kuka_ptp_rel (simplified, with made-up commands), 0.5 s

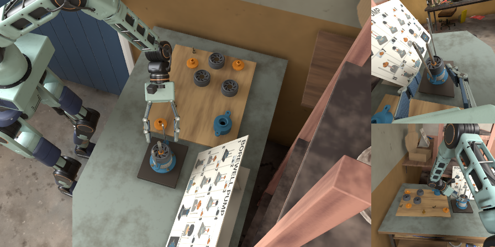R joints -16 52 2 99 -70 61 -35, 572 -62 928, 22 -77 -60, -96 -28 1, 78. Torso joints 415. Base. Camera 799 -537 2054, -13 43 -89, 97 25 -2

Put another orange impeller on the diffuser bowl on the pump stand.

PTP_REL {A1 -10.14, A2 -2.52, A3 2.50, A4 5.98, A5 -6.97, A6 -1.05, A7 3.74}
GRIP(33.6)
